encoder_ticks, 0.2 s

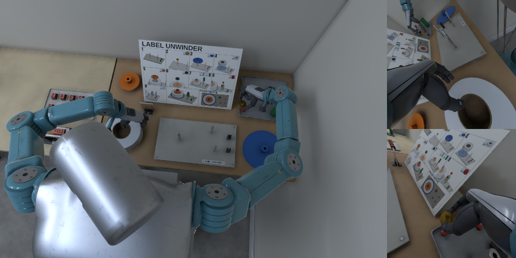R joints 48 52 -44 60 103 -64 -38, 521 -369 65, -19 31 -93, 85 53 0, 17, tips 16 24 124, 15 68 125, 6 44 67. L joints 56 40 -69 120 62 -77 1, 358 101 92, -8 24 -97, -30 92 25, 60, tips 15 -9 124, 21 -84 125, 4 -84 126. Torso joints 372. Base. Camera 34 -185 1077, 32 3 -95, 10 -100 0
2599,2636,1549,2731,3221,1320,1620,17,16,24,124,15,68,125,6,44,67,2687,2498,1260,3418,2748,1170,2063,60,15,-9,124,21,-84,125,4,-84,126,372,0,0,2048

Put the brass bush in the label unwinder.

2575,2707,1522,2917,3241,1331,1693,2,17,39,120,17,54,121,6,44,64,2688,2498,1260,3419,2749,1169,2064,60,15,-9,124,21,-84,125,4,-84,126,372,0,0,2048
